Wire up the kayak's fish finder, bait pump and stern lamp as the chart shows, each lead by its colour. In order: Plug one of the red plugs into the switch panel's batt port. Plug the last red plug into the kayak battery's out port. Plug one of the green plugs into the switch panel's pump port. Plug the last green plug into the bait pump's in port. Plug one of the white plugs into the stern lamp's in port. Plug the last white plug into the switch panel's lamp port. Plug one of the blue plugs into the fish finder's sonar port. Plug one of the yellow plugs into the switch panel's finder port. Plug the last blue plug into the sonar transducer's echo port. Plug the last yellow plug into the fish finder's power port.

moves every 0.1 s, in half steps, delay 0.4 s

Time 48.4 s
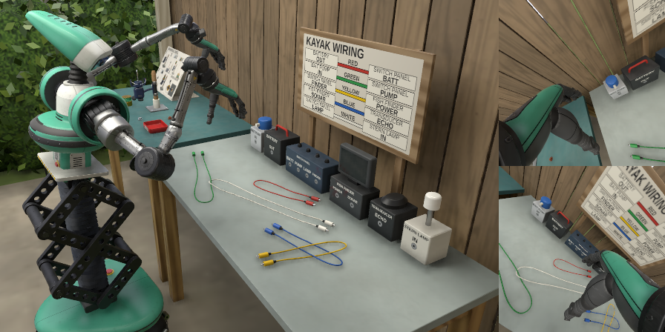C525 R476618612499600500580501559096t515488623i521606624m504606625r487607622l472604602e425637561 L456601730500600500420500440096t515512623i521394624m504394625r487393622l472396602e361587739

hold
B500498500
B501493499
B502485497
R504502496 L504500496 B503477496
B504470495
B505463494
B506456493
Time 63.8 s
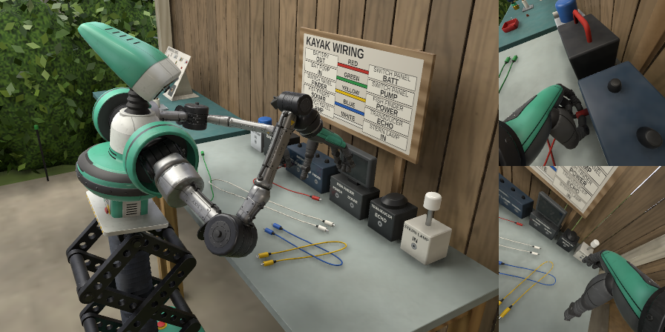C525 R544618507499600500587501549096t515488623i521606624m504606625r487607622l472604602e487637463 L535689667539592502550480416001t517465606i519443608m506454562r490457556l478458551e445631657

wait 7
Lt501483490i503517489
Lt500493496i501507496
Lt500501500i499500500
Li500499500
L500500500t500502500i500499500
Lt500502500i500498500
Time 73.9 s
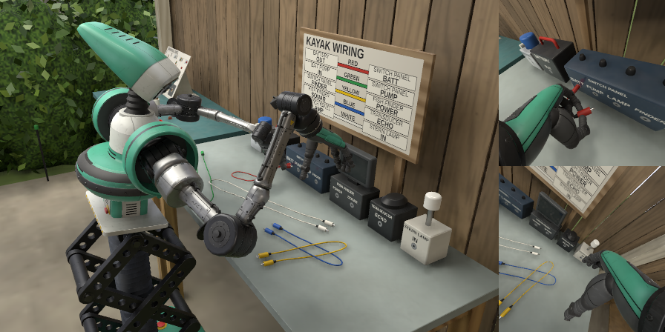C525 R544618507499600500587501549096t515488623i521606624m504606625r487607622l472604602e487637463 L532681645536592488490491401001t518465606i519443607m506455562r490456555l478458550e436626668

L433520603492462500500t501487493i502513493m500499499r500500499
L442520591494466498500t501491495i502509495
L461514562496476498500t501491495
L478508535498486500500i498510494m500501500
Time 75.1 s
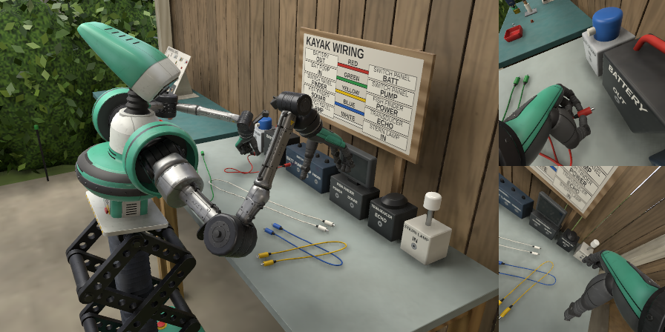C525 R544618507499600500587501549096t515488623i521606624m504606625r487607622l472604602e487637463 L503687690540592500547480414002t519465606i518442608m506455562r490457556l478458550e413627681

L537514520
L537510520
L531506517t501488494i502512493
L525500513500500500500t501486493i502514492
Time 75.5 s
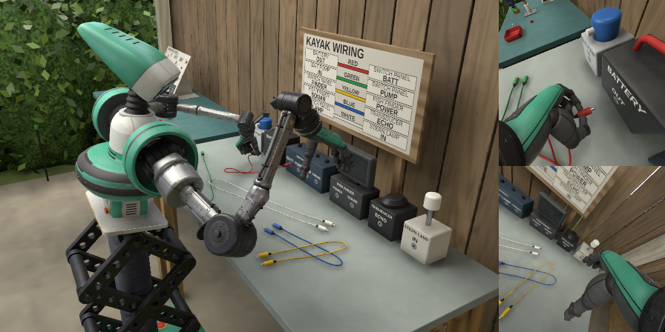C525 R544618507499600500587501549096t515488623i521606624m504606625r487607622l472604602e487637463 L504687691540592501547480414002t519465606i519442608m506455562r490457556l478458550e414627681

L521500511t501490495i502510494r500500499
L516498509t500491496i501509495
L514500507500500500500
L514498507500496500500
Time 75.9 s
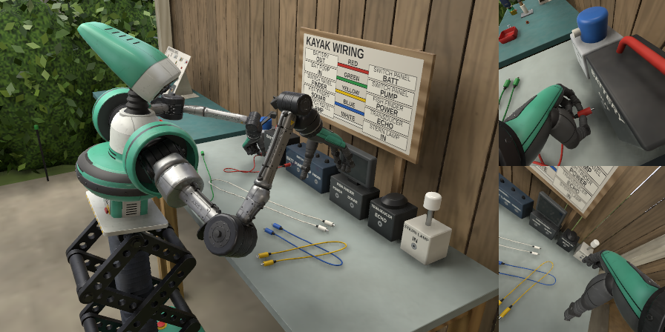C525 R544618507499600500587501549096t515488623i521606624m504606625r487607622l472604602e487637463 L511689695539592500547480414002t519465606i519443608m506455562r490457556l478458550e420628678

L514498505500494500500
L518498505500492500500t502488494i502511493
L520500507500492500500t503486493i503514492
L520500509t503484491i503515490
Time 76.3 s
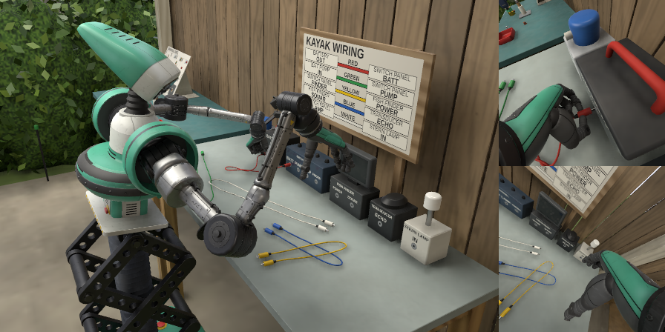C525 R544618507499600500587501549096t515488623i521606624m504606625r487607622l472604602e487637463 L515689697539592500547480414002t518466606i519443608m506455562r490457555l478458550e424628676

L518500509t504482490i504517489
L514500505500500500500t504480488i504519487
Lt504479488i504520487
L512500505
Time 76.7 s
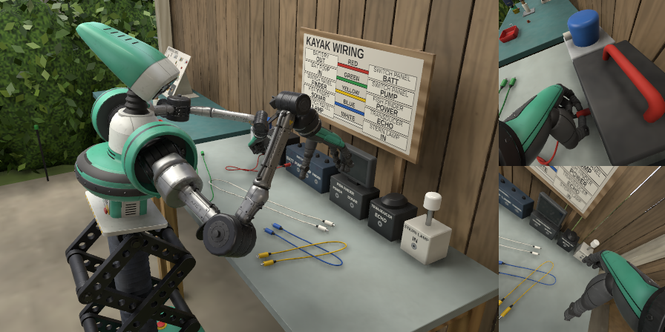C525 R544618507499600500587501549096t515488623i521606624m504606625r487607622l472604602e487637463 L517689698538592502552480417002t517465605i518442607m506455562r490457555l478458550e428629673

hold
hold
L506500504500504500500
L502500502500508500500
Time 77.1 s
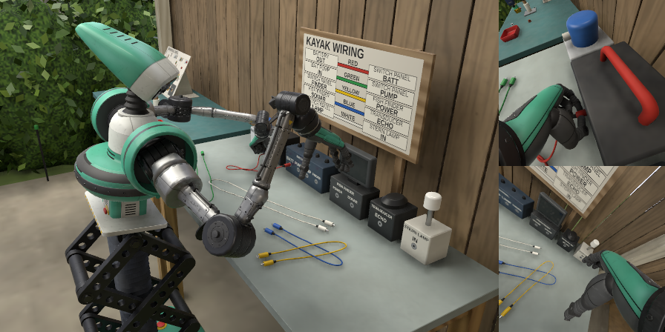C525 R543618507499600500587501549096t515488623i521606624m504606625r487607622l472604602e487637463 L517689698538593502553480417001t516465605i518442607m506455562r490457555l478458550e429629672

L498500500500510498500
L494500498500508498500
hold
hold
hold
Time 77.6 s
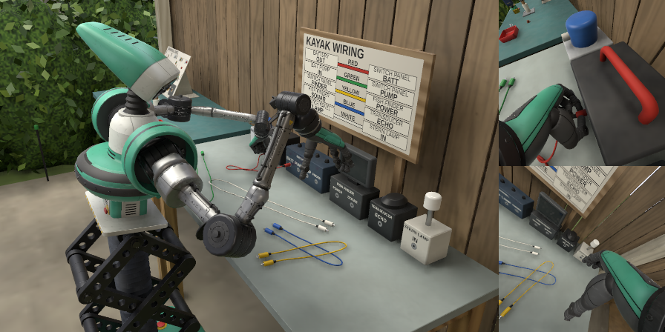C525 R544618507499600500587501549096t515488623i521606624m504606625r487607622l472604602e487637463 L517689698538592501551480416001t516464605i519442607m506455562r490457555l478458550e428629673

Lt501489494i502511494
Lt499500500i500501500
L500500500t500501500i500499500
Lt500501500i500499500
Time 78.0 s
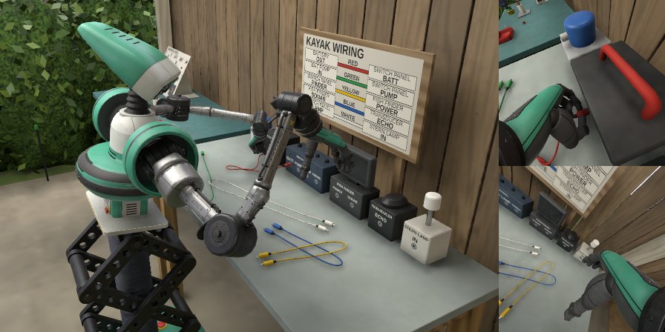C525 R544618507499600500587501549096t515488623i521606624m504606625r487607622l472604602e487637463 L517689698539592500548480415001t517464605i519442607m506455562r490457555l478458550e426628675

Lt500502499i500499499
Lt500503500i500498500
Lt500508502i499493500m500501504r500502504l501502502
Lt500507501i499493500m500502507l500501504
Lt500503500i499496500m500501508r500502507l500502504
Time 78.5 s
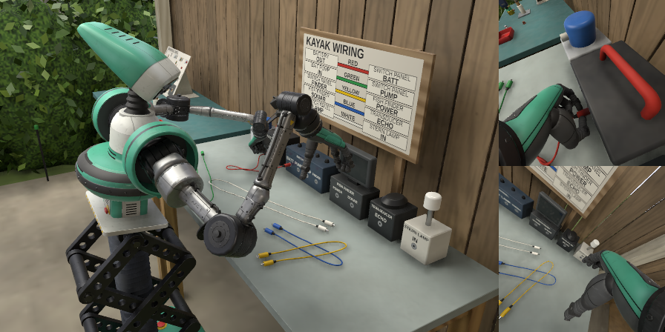C525 R544618507499600500587501549096t515488623i521606624m504606625r487607622l472604602e487637463 L517689698539592500548480414004t517466606i518440608m506455562r490457555l478458550e426628675

Lm500500506r500501504l500500504
Lm500500505l501501504
Lt500499500r500500502l501501504
L500492500r500500502
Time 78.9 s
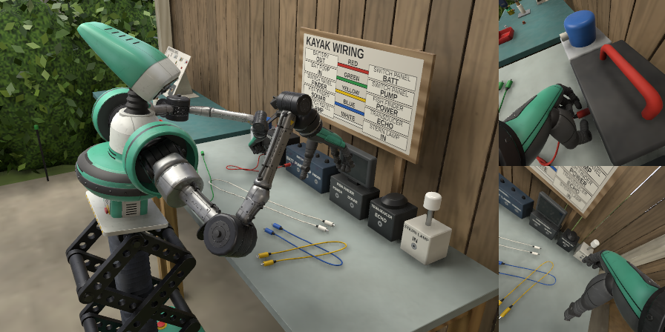C525 R544618507499600500587501549096t515488623i521606624m504606625r487607622l472604602e487637463 L517689698539592500548480414014t517474607i518434608m506457568r490459559l478459553e426629675

L498480500r500500502
L488464495r500500502l500500501
L469452483r500500502
L447458477502496500500
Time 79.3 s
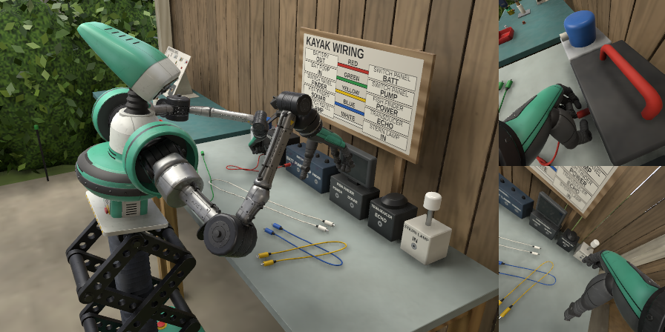C525 R544618507499600500587501549096t515488623i521606624m504606625r487607622l472604602e487637463 L517689698539592500548480414013t517473606i517433608m506457574r490460563l479461558e426629675

L427474476502490502500
L411490486502474504500
L400496503504456504500
L395498517508440506500
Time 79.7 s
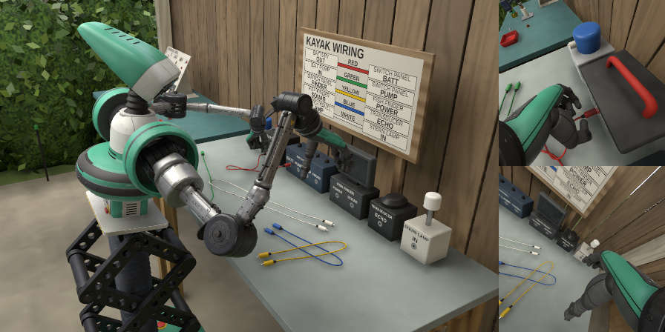C525 R544618507499600500587501549096t515488623i521606624m504606625r487607622l472604602e487637463 L513682696539592500548480414013t517473606i517433608m506457574r490460566l478461559e423626677

L391502525508432508500
L389506527508430510500
L385510530506428510500e468486510
L385514530507428512500e469466512
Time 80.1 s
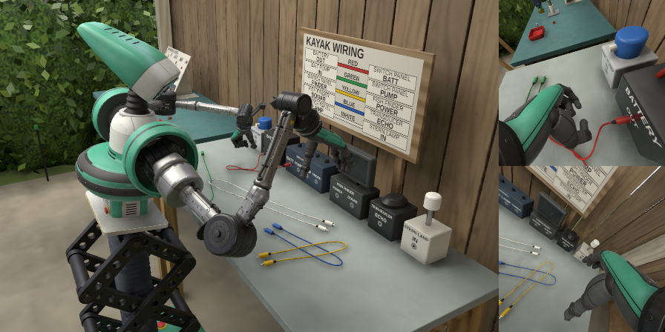C525 R544618507499600500587501549096t515488623i521606624m504606625r487607622l472604602e487637463 L495679695537592512565483426013t517473606i517433608m506457574r490460566l478461559e412625682

L385518530505428512500e472460509
L391522527503432512500e474468507
L399520527501436512500e474470505
L419520522500448510500e482478503
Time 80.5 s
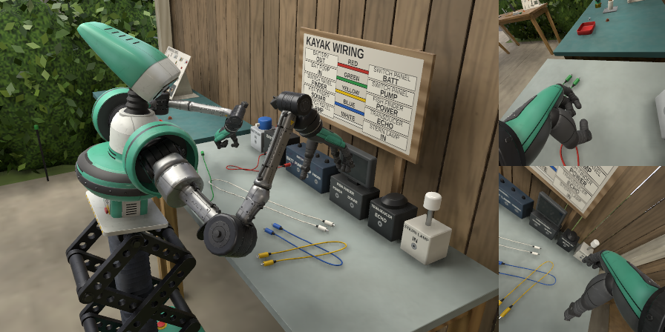C525 R544618507499600500587501549096t515488623i521606624m504606625r487607622l472604602e487637463 L471681701521593531593490465012t517473606i517433608m506457574r490460566l478461559e405625684

L449512515500466506500e490486502
L474506507500484504500e496492500
hold
hold
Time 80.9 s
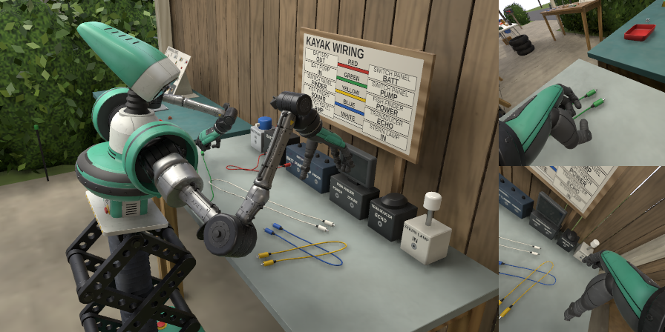C525 R544618507499600500587501549096t515488623i521606624m504606625r487607622l472604602e487637463 L452684706501593537600497504013t517473606i517433608m506457574r490460566l478461559e399618686

hold
hold
L500504506
L501510516
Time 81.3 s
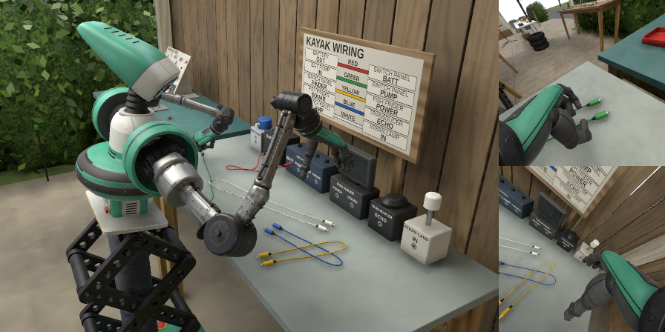C525 R544618507499600500587501549096t515488623i521606624m504606625r487607622l472604602e487637463 L444686708492593537598500520013t517473606i517433608m506457574r490460566l478461559e397616686

L502522532
L502530544
L500530540
L499522526500502498500
L500520510
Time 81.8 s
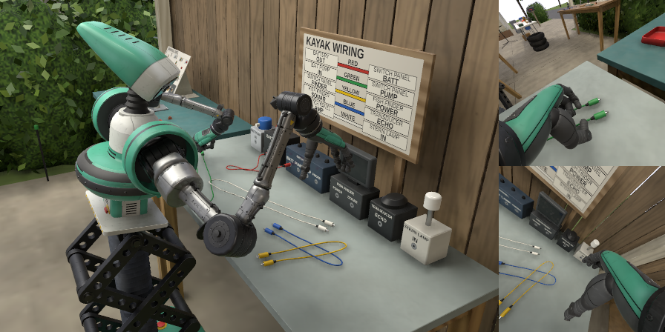C525 R544618507499600500587501549096t515488623i521606624m504606625r487607622l472604602e487637463 L444687709492593537598500520013t517473606i517433608m506457574r490460566l478461559e398616686

L498522502
L498520498500500500500
L496516500
L498512500
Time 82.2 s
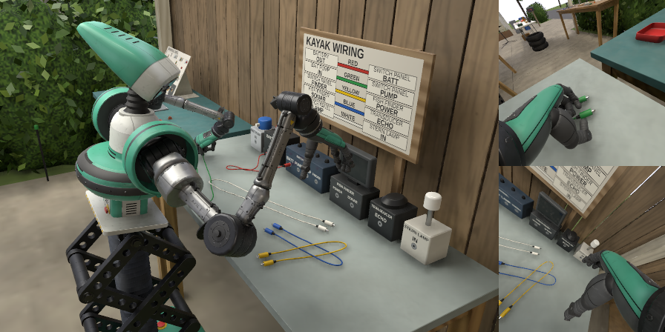C525 R544618507499600500587501549096t515488623i521606624m504606625r487607622l472604602e487637463 L445693716492593536598500520013t517473606i517433608m506457574r490460566l478461559e400618685

L498508500
hold
hold
hold
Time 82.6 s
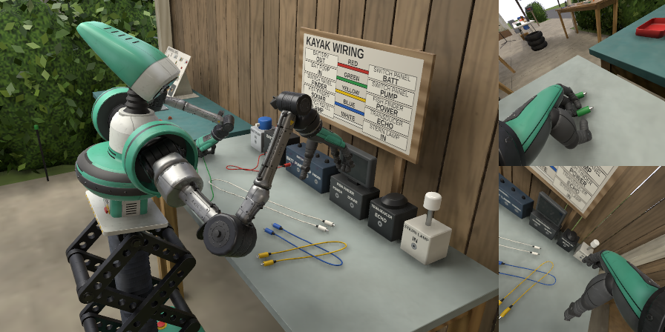C525 R544618507499600500587501549096t515488623i521606624m504606625r487607622l472604602e487637463 L444697716493593536598500519012t517473606i517433608m506457574r490460566l478461559e401620685

L494502500t500495500i501505500
L490502498
Li501505500
Li500505500
Li500505500
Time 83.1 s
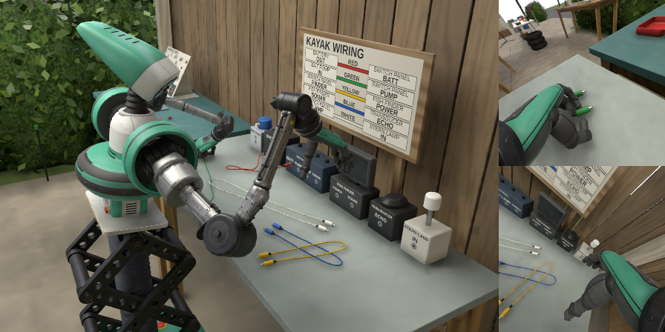C525 R544618507499600500587501549096t515488623i521606624m504606625r487607622l472604602e487637463 L444698716493593537598500519012t518472606i517434608m506457574r490460566l478461559e401620685

Lt499498500i500505500
Lt500498498i501503498
Lt501488494i502510493m500500497r500500497l500500498
Lt502481489i504517488l501500497
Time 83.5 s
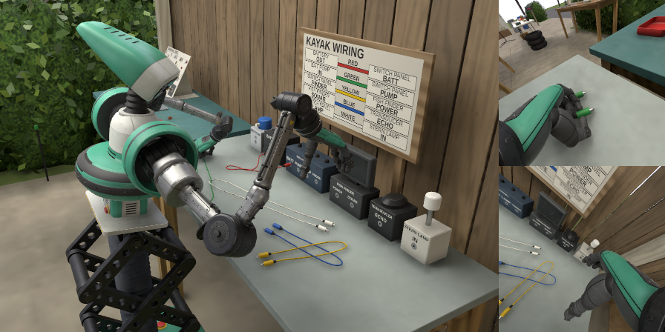C525 R544618507499600500587501549096t515488623i521606624m504606625r487607622l472604602e487637463 L443698716493593537598500519004t518468606i518440608m506457574r490460566l478461559e400620685

Lt502485492i503514491m500500497r500500497
Lt501488495i502512495m500500497r500500497l501499497
Lt501491497i502509497m500500497r500500497
Li502509496m500500497r500500497l500500498
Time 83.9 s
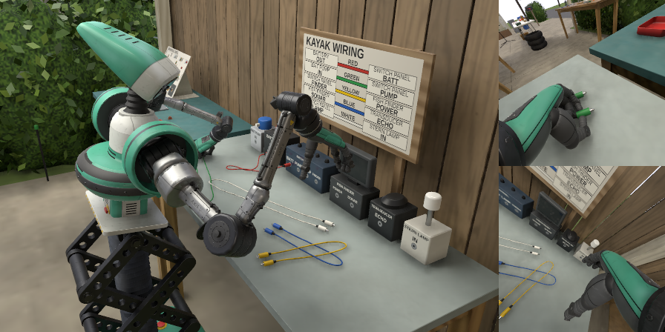C525 R544618507499600500587501549096t515488623i521606624m504606625r487607622l472604602e487637463 L443698716493593536598500519001t518466605i519443606m506457572r490460564l478461558e400620685

Lt501488494i502512493m500500497r500500497l500500498
L498496500t501487493i502514492m500500497l500500498
L498490500t501488494i501512493m500500497r500499497l500499498
L500474500t501490495i502510494m500500497l500499498
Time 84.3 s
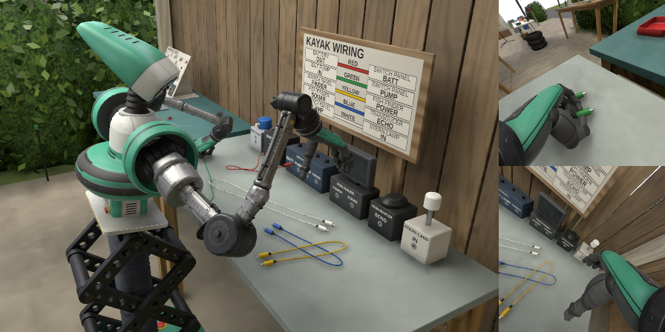C525 R544618507499600500587501549096t515488623i521606624m504606625r487607622l472604602e487637463 L443698716493593537598500519001t518466605i519443607m507457569r490460561l479460555e400620685

L502454500t501491496i502510495m500499498
L508446494500504500500r499499499l500499499
L517452485500508500500m500499499
L540464466500518498500t501490495r499498499
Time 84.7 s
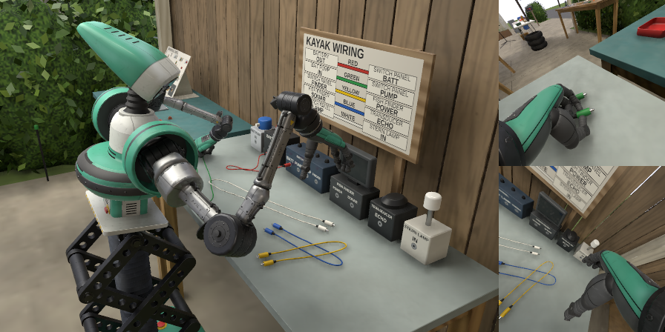C525 R544618507499600500587501549096t515488623i521606624m504606625r487607622l472604602e487637463 L443697716493593536598500519001t518466605i518443607m507457565r490460558l479460553e399620685

L565472443500528498500t501491495
L586478426500538496500e554476491
L596480417500542496500e567468485
L598482415498544496500t501489494i502511493e569474481
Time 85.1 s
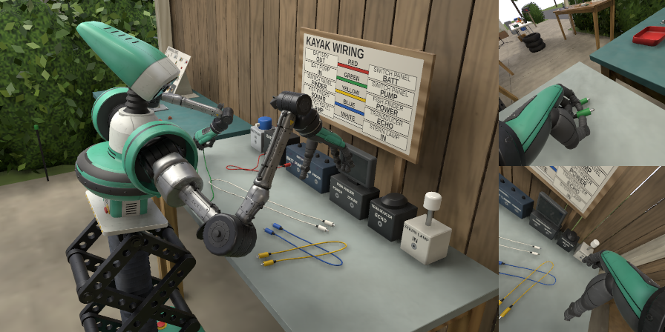C525 R544618507499600500587501549096t515488623i521606624m504606625r487607622l472604602e487637463 L445687714495593537599500516002t518466606i519442608m507455563r490458556l478458551e397617686

L598482413498544496500t502488494i503513493
L596490415498544496500t501491496i502510495
L598492415498544496500
L600498415496544496500t501490495i502510494
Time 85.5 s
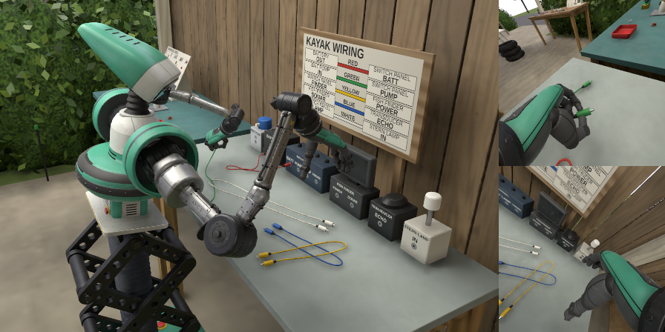C525 R544618507499600500587501549096t515488623i521606624m504606625r487607622l472604602e487637463 L464682699507593537599497489002t518466606i518443608m507455562r490457556l478458551e407612684

L600502415496544496500t502488493i503512492
L600504415496544496500t502486492i503514491
L600508415496544496500t502483490i504516489
L598514415496544496500t502481489i504518488
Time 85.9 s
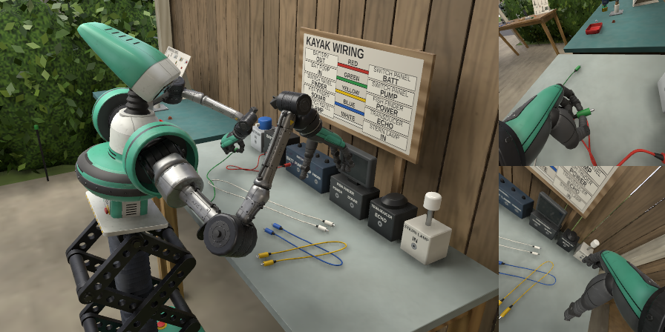C525 R544618507499600500587501549096t515488623i521606624m504606625r487607622l472604602e487637463 L482680684518593532593495463002t518466606i518443608m507455562r490457556l478458551e421610679

L600516417496544494500t503479487i505520486
L594518421496542496500
L587518428498538496500
L563514447498530496500
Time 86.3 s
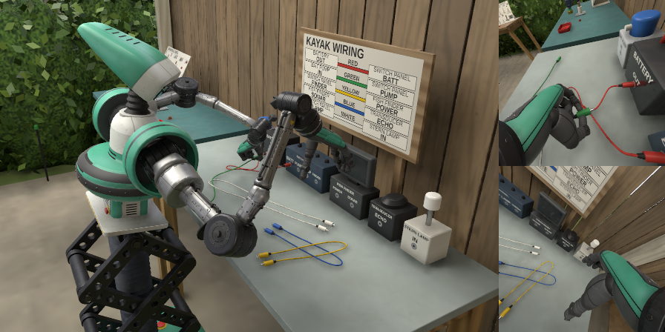C525 R544618507499600500587501549096t515488623i521606624m504606625r487607622l472604602e487637463 L505682665529593521574492434001t518465605i519443607m507455562r490457556l478458551e436611669

L537508470498518498500
L516502491498508498500
L506500498t502482489i504518488
Lt501486492i503514491m500499499r500499499l500499499
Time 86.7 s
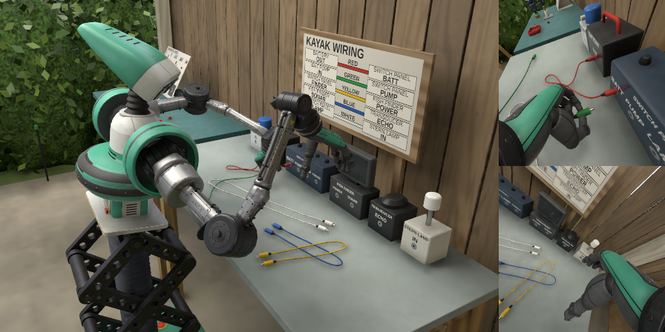C525 R544618507499600500587501549096t515488623i521606624m504606625r487607622l472604602e487637463 L524685648535593510553489416001t519465605i519443607m507455562r490457556l478458551e447614657

Lt501490495i502510494
Lt501492496i502509495
Ll500501500
Li502510495m500500501
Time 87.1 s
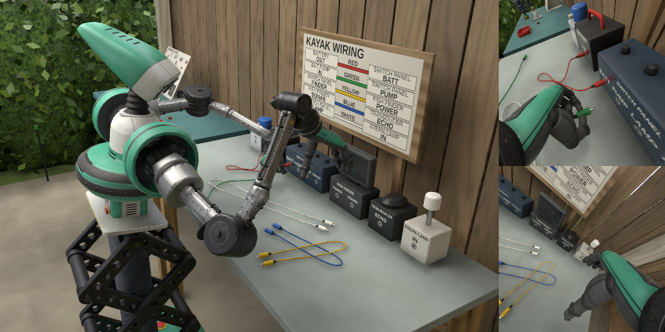C525 R544618507499600500587501549096t515488623i521606624m504606625r487607622l472604602e487637463 L528686646536593507548488413001t518465605i519443607m507455562r490457556l478458551e450615654

L498500500
L498500500
hold
hold
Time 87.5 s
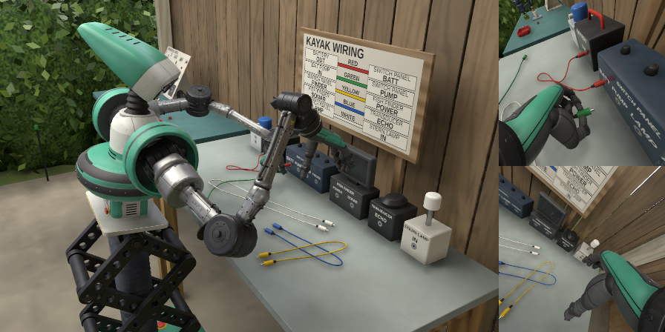C525 R544618507499600500587501549096t515488623i521606624m504606625r487607622l472604602e487637463 L528686646536593507548488413002t518466606i519443608m507454562r490456555l477458550e450615654

L504502504
L512504507500498500500
L529510513500494500500
L541514518500492500500
L541514518
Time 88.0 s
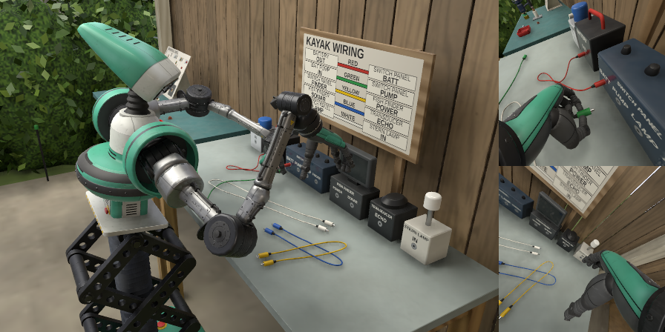C525 R544618507499600500587501549096t515488623i521606624m504606625r487607622l472604602e487637463 L527686646536593507548488413002t518466606i519443608m507454562r490456555l477458550e449615654

L533508516500498500500t501488494i502512493r500500501l501500501
L525502513t501486492i502514491
L521498511t502487493i502513492
L516498509t501491495i500510494r500500499
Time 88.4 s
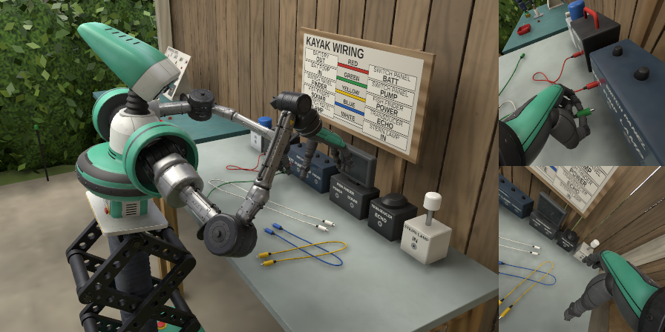C525 R544618507499600500587501549096t515488623i521606624m504606625r487607622l472604602e487637463 L534689649536593508552488415002t518466606i519443608m507454562r490456555l477458550e452618649

L514500507502498500500i501509495
L516500507502496500500
L516500507500492500500t502490495i502510494
L518498507500492500500i502511494e512522459
